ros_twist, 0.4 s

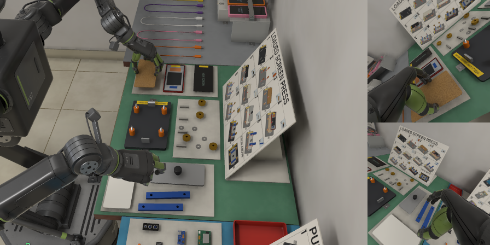R 467 -297 153, -7 33 -94, 98 20 0, 76, tips 15 2 124, 24 92 126, 6 92 126, -10 40 66, -21 39 59. L 415 233 47, 1 0 -100, -100 0 -1, 58, tips 15 -9 125, 24 -80 125, 6 -82 125, -10 -40 59, -21 -39 54. Base. Camera 607 -860 934, -3 69 -73, 100 6 1

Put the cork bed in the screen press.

right_twist: {linear: {x: 0.000, y: -0.001, z: 0.000}, angular: {x: 0.00, y: 0.00, z: 0.00}}
right_gripper: {position: 0.076}
right_thumb: {thumb_x: 0.000, thumb_y: 0.000, thumb_z: 0.000}
right_index: {index_x: 0.000, index_y: 0.000, index_z: 0.000}
right_middle: {middle_x: 0.000, middle_y: 0.000, middle_z: 0.000}
right_ring: {ring_x: 0.000, ring_y: 0.000, ring_z: 0.000}
right_little: {little_x: 0.000, little_y: 0.000, little_z: 0.000}
left_twist: {linear: {x: 0.033, y: -0.211, z: 0.070}, angular: {x: 0.00, y: 0.01, z: -0.01}}
left_gripper: {position: 0.043}
left_thumb: {thumb_x: 0.000, thumb_y: 0.000, thumb_z: 0.000}
left_index: {index_x: 0.000, index_y: 0.000, index_z: 0.000}
left_middle: {middle_x: 0.000, middle_y: 0.000, middle_z: 0.000}
left_ring: {ring_x: 0.000, ring_y: -0.003, ring_z: -0.002}
left_little: {little_x: 0.000, little_y: -0.004, little_z: -0.003}
cmd_vel: {linear: {x: 0.000, y: 0.000}, angular: {z: 0.000}}
